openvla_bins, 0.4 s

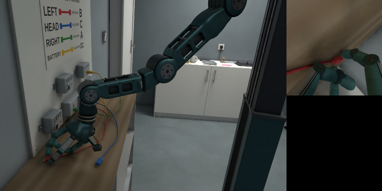R -288 202 702, -66 74 -13, -55 -60 -59, 40, tips 0 29 106, 24 14 152, -24 14 152. Base. Camera 455, 6 -94 -35

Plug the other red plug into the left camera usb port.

128 128 128 128 128 128 40 128 128 128 118 122 126 138 122 126 128 128 128
